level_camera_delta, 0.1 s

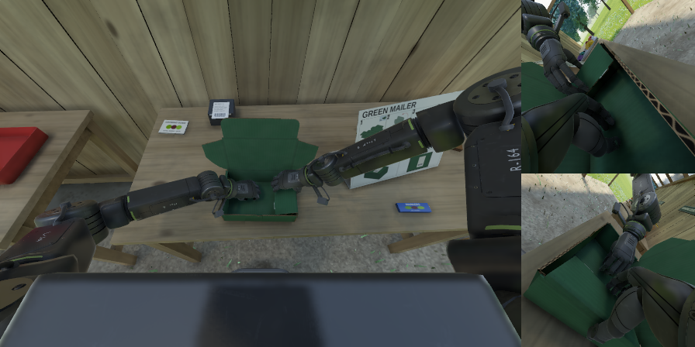R 92 585 296, 2 99 17, -99 0 11, 63, tips 13 2 105, 18 78 106, 3 76 105, -11 74 102, -23 75 91. L -40 636 290, 6 98 20, -98 9 -15, 19, tips 12 -24 104, 18 -56 106, 4 -55 105, -11 -57 102, -23 -58 91. Base. Head 0 58. Camera 1473, 0 85 53, 100 0 0

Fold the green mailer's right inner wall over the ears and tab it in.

R500501500500500500499t499501500i500500500m500500500r500500500l500500500 L501508500499500499497t507497500i500500500m500500500r500500500l500500500 B500500500 E499500
